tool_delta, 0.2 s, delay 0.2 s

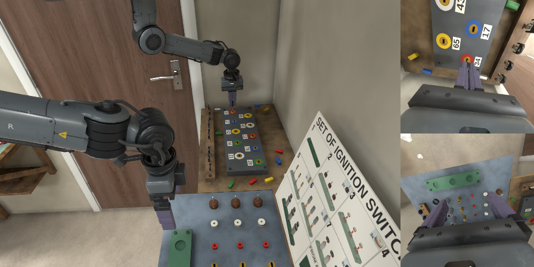R -114 467 369, 0 100 0, 2 0 100, 94. L 90 597 1030, 0 100 0, -100 0 2, 6. Base. Camera 652, -6 59 80, 99 10 0

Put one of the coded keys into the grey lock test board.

R500500500 L500499524500500500495 B500500500
